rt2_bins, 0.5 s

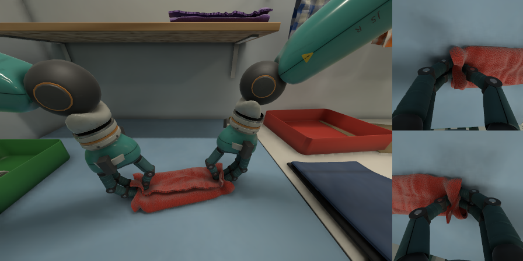R 446 -71 21, 4 18 -98, 18 -97 -17, 10, tips 0 -18 146, 12 10 147, -12 8 148. L 408 138 23, 12 -15 -98, 24 -96 17, 4, tips 0 13 147, 12 -6 147, -12 -9 148. Base. Head 0 29. Camera 199 0 289, 88 0 -48, 0 -100 0

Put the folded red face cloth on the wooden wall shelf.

0 127 127 147 130 128 126 255 128 128 128 128 128 128 128 128 128 128 131 147 128 128 127 255 128 128 128 128 128 128 128 128 128 128 128 128 128 128
